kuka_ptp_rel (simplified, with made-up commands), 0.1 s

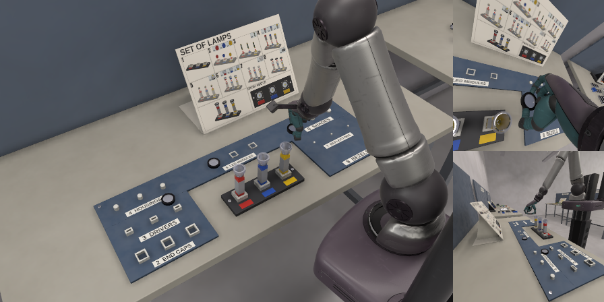R joints -5 35 -28 122 -8 -10 33, 482 -168 131, 1 0 -100, 79 -61 1, 23, tips 17 21 107, 17 72 108, 6 45 63, -10 43 56, -22 41 51. Torso joints 806. Camera -89 574 962, 55 -46 -70, -67 -75 -3

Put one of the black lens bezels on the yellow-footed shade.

PTP_REL {A1 -3.74, A2 0.41, A3 -1.72, A4 1.34, A5 2.10, A6 -0.49, A7 0.28}
GRIP(7.4)
